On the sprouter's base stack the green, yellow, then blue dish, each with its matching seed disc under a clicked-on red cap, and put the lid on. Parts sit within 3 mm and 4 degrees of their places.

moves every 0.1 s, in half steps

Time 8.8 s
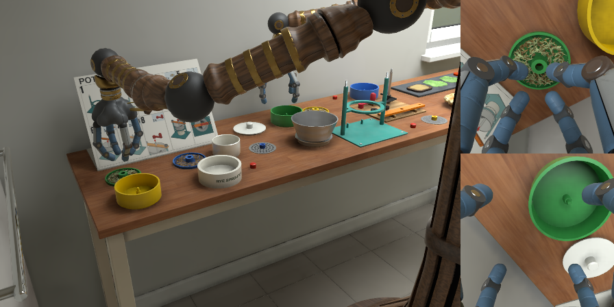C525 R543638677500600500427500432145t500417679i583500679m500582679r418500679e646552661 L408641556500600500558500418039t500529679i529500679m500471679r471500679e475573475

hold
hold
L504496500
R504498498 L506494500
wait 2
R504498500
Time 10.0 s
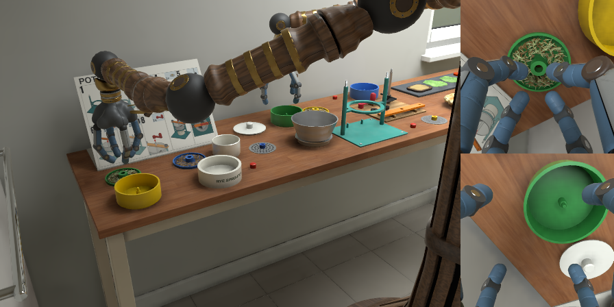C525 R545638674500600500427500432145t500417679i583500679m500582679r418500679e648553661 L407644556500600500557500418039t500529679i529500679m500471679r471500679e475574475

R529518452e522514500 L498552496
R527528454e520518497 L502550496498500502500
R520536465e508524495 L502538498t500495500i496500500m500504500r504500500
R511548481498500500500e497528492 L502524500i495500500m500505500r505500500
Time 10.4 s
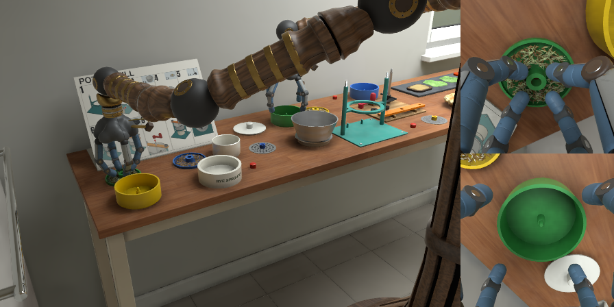C525 R550644665500600501427500432145t500417679i583500679m500582679r418500679e654557661 L407655555500600499557499418038t500528679i529500679m500471679r471500679e477578478

R504548494t500505500i497500500m500497500r503500500 L502512500t500494500i495500500m500505500r505500500
R502534500t500506500i496500500m500496500r504500500 Lt500494500i495500500m500505500r505500500
R502518500 Lt500495500i495500500m500505500r505500500
R502506498i496500500m500496500r504500500 Lt500500499i495500500m500505500r505500500
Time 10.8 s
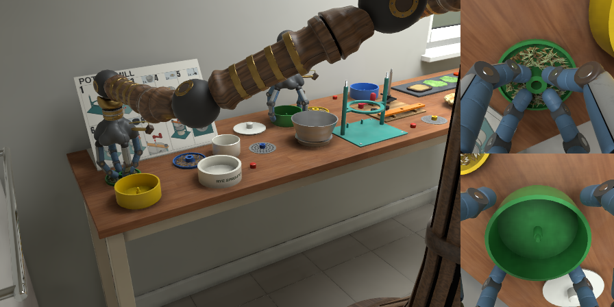C525 R550653664500600500427500432137t500423679i580500679m500579679r421500679e653561659 L407656555500600499557500418025t500521680i523500679m500477679r477500679e477578478

Ri496500500m500496500r504500500 Li500500499m500500499r505500500
Ri496500500m500496500r504500500 Lt500496498i496500498m500504498r503500498
R500498500t500502500i496500500m500496500r504500500 Lt500490497i490499495m500510495r509500495
Rt500503500i496500500m500496500r504500500 Lt500487495i482500491m500517492r515500491
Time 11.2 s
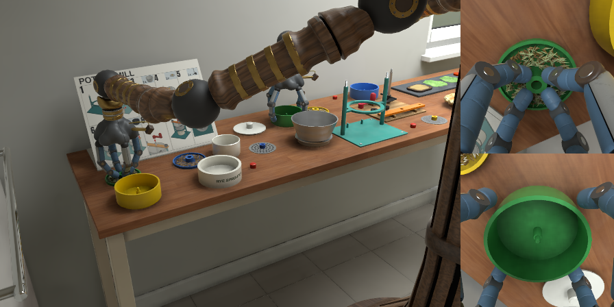C525 R550653664500600500427500432132t500424679i575500679m500575679r425500679e653561659 L406657555500600499557500418023t500521679i523500679m500478679r479500679e477578478

Rt500504500i495500500m500495500r505500500 L504502498t500487494i481500490m500519490r518500490
Rt500504500i495500500m500495500r505500500
Rt500504500i500500499m500501500r500500499
Rt500500499m500500499 Lr516501491
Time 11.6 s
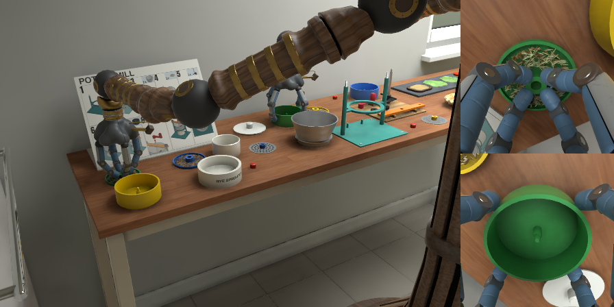C525 R550653664500600500427500432126t500428679i573500679m500573679r428500679e653561659 L406657555500600499557500418021t500519679i522500678m500479679r481499678e477578478

Rt500504499i493500499m500492499r507500499
R502494498t500509499i484500499m500484498r516500499
R502482498t500513499i479500498m500479498r521500498
R492468493
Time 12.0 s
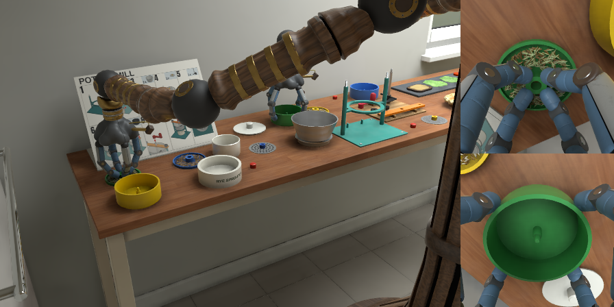C525 R550651664500600500427500432123t500429679i571500678m500571679r429500679e653561660 L406657555500600499557500418021t500519679i522500678m500479679r481499678e477578478

R472456476
R449452454r519501498e446478498
R436458439i481501498e430480493
R433466431e425490487
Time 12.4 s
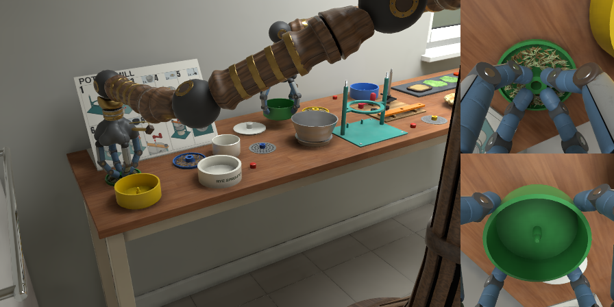C525 R540642656500600500427500432122t500429679i571500679m500571679r429499679e644556659 L407657555500600499557500418021t500519679i522500678m500479679r481499678e477578478

R435472423e423496483
R439476420e427494481 Lt500487493i482499491r515501492
R441478418e429492479
R444480416
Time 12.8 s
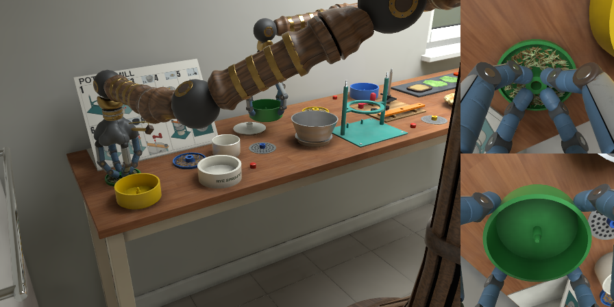C525 R525637638500600500426500432122t500429679i571500679m500571679r429500679e628554656 L406657555500600499557500418021t500519679i521500679m500479679r480499678e477578478

R448480414
R450482412e430498469
R452484411e432494467
R454484411e432498463
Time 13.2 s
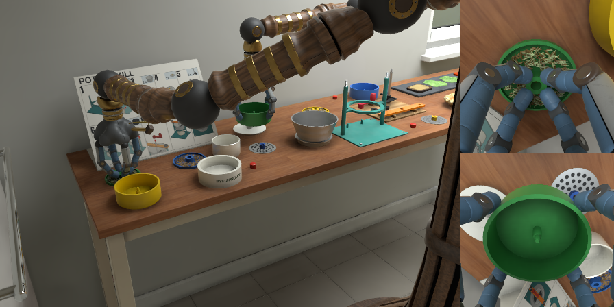C525 R513633618500600500426500432122t500429679i571500679m500571679r429500679e613553649 L406657555500600499557500418021t500519679i521500679m500479679r480499678e477578478

R456484409e433500459
R458486407e435500457
R460486407e433498453 Li482498490m498519490r515502492
R460488407e433498449
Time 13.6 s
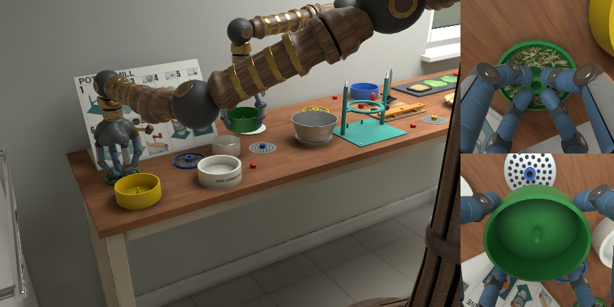C525 R503630597500600500426500432122t500429679i571500679m500571679r429500679e598553640 L406657555500600500557500418021t500519679i521500679m500479679r480499678e477578478

R460488405e436500445
R462490405e438498444
R462492405
R462494405
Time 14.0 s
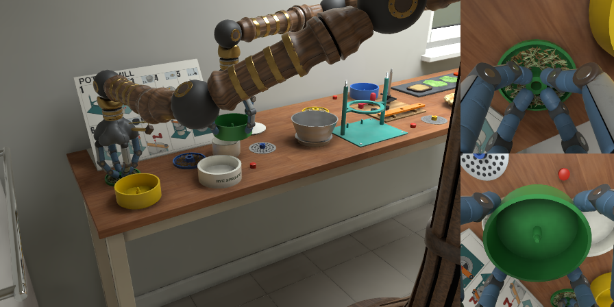C525 R494628576500600500426500432122t500429679i571500679m500571679r429500679e584552627 L406657555500600500557500418021t500519679i521499678m500479679r480500678e477578478

R462498405
R462502407e445498428
R464510415e447496426
R471516432
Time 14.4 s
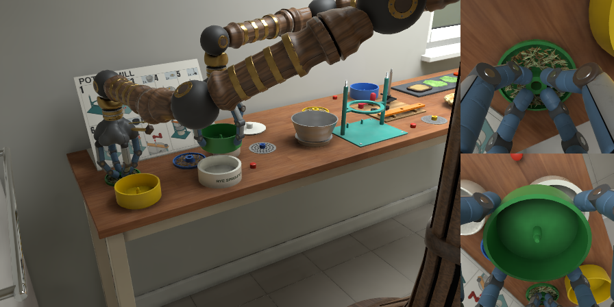C525 R485630555501600500427500432122t500429679i571500679m500571679r429500679e572552611 L406657555500600500557500418021t500519679i521499678m500479679r480500678e477578478

R483520461
R495516484
R500508496 Li483499491m499518490r514501493
hold
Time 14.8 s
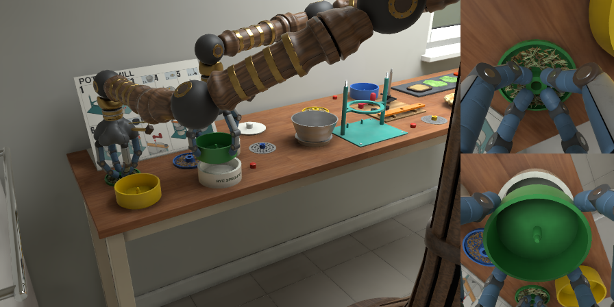C525 R482633549500600500427500432122t500429679i571500679m500571679r429500679e570554606 L406657555500600499557500418021t500519679i521499678m500479679r480500678e477578478

hold
hold
R508506503
R512516503
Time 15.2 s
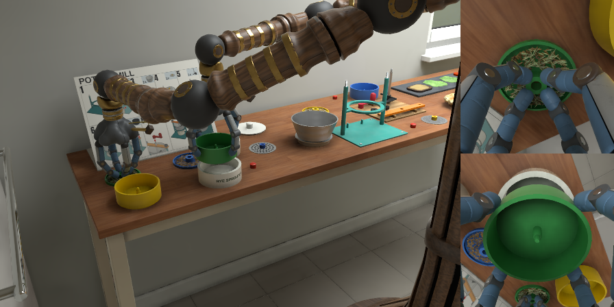C525 R482634549500600500427500432122t500429679i571500679m500571679r429500679e570554606 L406657555500600500557500418021t500519679i521499678m500479679r480499678e477578478

R512528503
R510534503
R508528501 Lt500486492m499519490
R504516500
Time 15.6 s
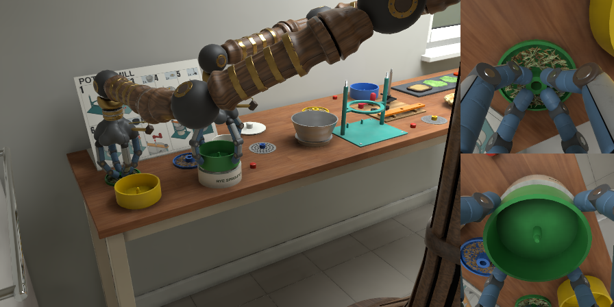C525 R484641550500600500427500432122t500429679i571500679m500571679r429500679e571558606 L406657555500600499557500418021t500519678i521499678m500479679r480499678e477578478

R502510500
R502508500r519502498
R504504500
hold
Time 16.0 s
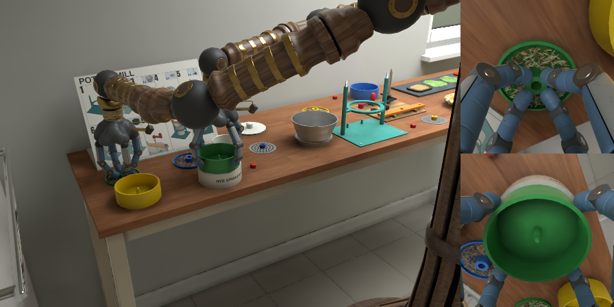C525 R484643550500600500427500432122t500429679i571500678m500571679r429500679e571559606 L406657555500600500557500418021t500519678i521499678m500478679r480499678e477578478

hold
Rt500509499i486501499m500486499r514501499
Rt500503500i495500500m500495500r505500500
Rt500499500i501500500m500501500r499500500
R504498500t500499500i501500500m500501500r499500500 L504500498
R504486500t500498500i502500500m500502500r498500500 L504490498
R504470500t500498500i502500500m500502500r498500500e494480502 L508476499
R506446502t500494500i505500500m500505500r494500500 L522452500e493486485
